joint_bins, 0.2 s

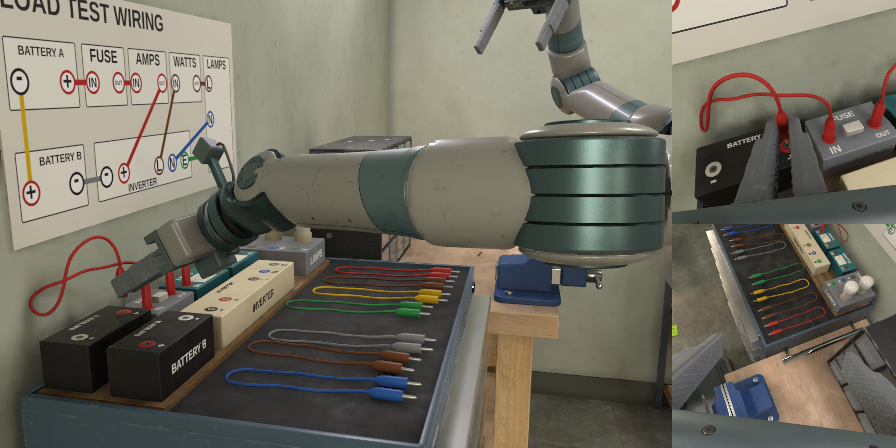R joints 117 66 -47 108 -49 105 -171, 391 -314 428, 33 55 -77, 86 -51 0, 128. L joints 101 60 -105 94 -122 32 44, 831 390 108, 84 -18 -51, -20 -98 0, 11. Torso joints 677. Base. Camera 362 1097 344, 26 -94 -20, -96 -27 -1

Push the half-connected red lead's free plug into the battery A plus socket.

128 128 128 128 128 128 128 255 123 128 129 128 122 126 132 1 128 128 128 128
